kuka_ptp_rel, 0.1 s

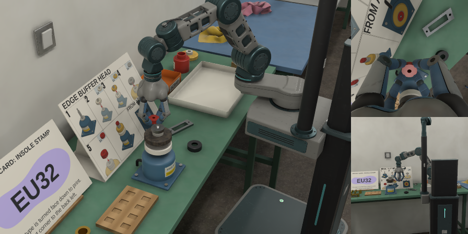R joints -17 -50 26 89 0 65 -108, 386 437 135, 0 0 -100, -100 9 0, 29, tips 0 -24 156, 24 0 156, 0 24 157, -24 0 157. Torso joints 573. Base. Camera -439 1491 1030, 47 -68 -55, -82 -57 0

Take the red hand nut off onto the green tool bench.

PTP_REL {A1 0.83, A2 -0.84, A3 0.52, A4 3.43, A5 -0.04, A6 -3.93, A7 4.77}
GRIP(13.7)
